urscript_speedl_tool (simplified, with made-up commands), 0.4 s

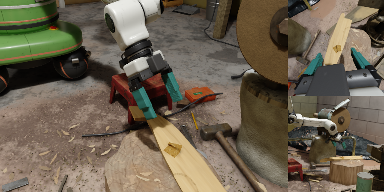R 61 318 470, 46 79 -41, -66 0 -75, 94. Camera 618, 2 53 85, 100 -4 0

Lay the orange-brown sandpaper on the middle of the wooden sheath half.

halt
